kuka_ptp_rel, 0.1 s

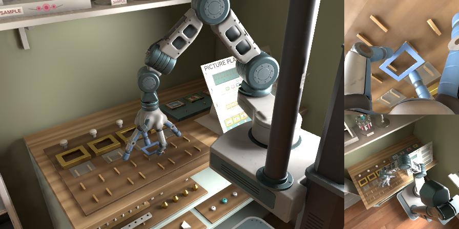R joints 26 -88 31 113 0 36 62, 377 250 42, 0 0 -100, 100 1 0, 52, tips 0 -35 157, 113 0 146, 0 36 158, -114 0 146. Torso joints 546. Base. Camera -375 694 645, 72 -51 -48, -59 -80 -4

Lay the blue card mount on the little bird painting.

PTP_REL {A1 1.31, A2 1.03, A3 -1.51, A4 0.35, A5 0.01, A6 1.19, A7 -2.34}
GRIP(36.6)
